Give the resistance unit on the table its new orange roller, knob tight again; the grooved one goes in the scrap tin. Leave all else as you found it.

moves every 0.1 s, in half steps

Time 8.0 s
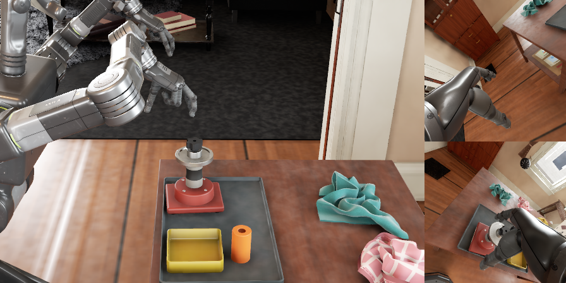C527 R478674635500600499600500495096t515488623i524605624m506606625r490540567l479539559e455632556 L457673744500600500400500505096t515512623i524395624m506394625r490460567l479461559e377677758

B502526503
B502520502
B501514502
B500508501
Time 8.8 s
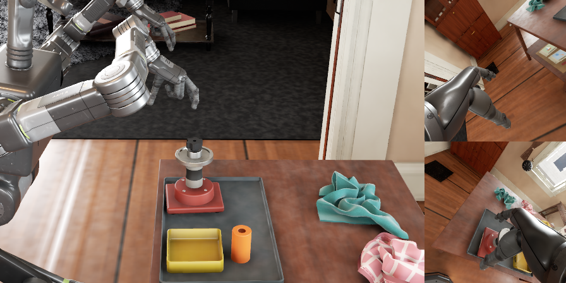C527 R478674644500600500600500496096t515488623i524605624m506606625r490540567l479539559e456632566 L457672754500600500400500504096t515512623i524395624m506394625r490460567l479461559e378677767

hold
hold
hold
hold
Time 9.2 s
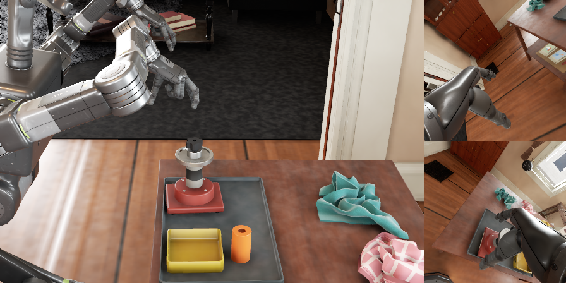C527 R478674645500600500600500496096t515488623i524605624m506606625r490540567l479539559e456632566 L457673754500600500400500504096t515512623i524395624m506394625r490460567l479461559e377677767

R502498490500510500500t500503501i500494501m500497500e493484505 Lt500497501i500506501m500503500
R507498482500520500500t500508501i500489501m500492500e486470504 Lt500492501i500511501m500508500
R512498473500530500500t500512501i500486501m500488500e485468506 Lt500488501i500514501m500512500
R515498468500536500500t500512500i500488500m500488500e485470506 Lt500488500i500512500m500512500
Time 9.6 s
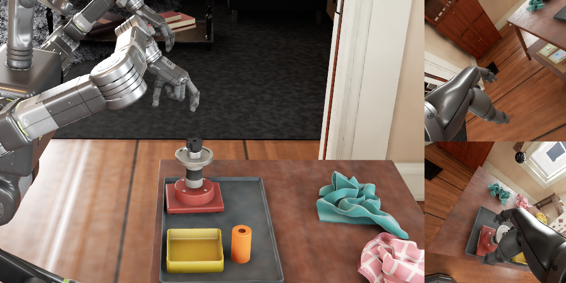C527 R480674642500600500598500482082t515498624i524592626m506597625r490540567l479539559e454628566 L457673754500600500400500504082t515502624i524408626m506404625r490460567l479461559e377677767

R516498465500540500500t500511500i500489500m500488500e484468509 Lt500489500i500511500m500512500
R516496465500542500500t500512500i500496500m500488500e486472513 Lt500488500i500504500m500512500
R514496466500542500500t500507500i500496500m500495500e485472511 Lt500493500i500504500m500505500
R514498466500542500500t500505500i500497500m500495500e484472513 Lt500495500i500503500m500505500
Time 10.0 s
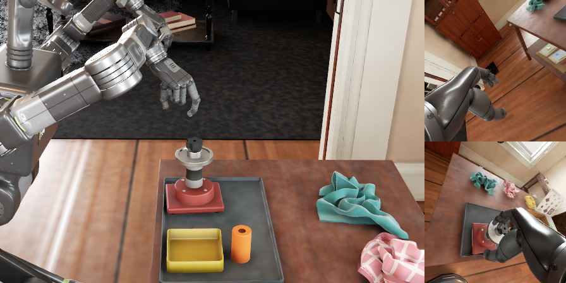C527 R483674635499600500589500455060t515509624i524585626m506585625r490540567l479539559e452623567 L457673754500600500400500504060t515491624i524415626m506415625r490460567l479461559e377677767

R516498465499540498500t500508500i500495500m500496500r500500498e486476513 Lt500492500i500505500m500504500r500500499
R517498464500540500500t500501500i500499500m500498500r500500499e486478513 Lt500499500i500501500m500502500
R516498465500540500500t500509499i500496499m500496499r500500499e487478514 Lt500492499i500504499m500504499
R516496465500542500500t500498500i500501500m501500500e489482515 Lt500502500i500499500m501500500
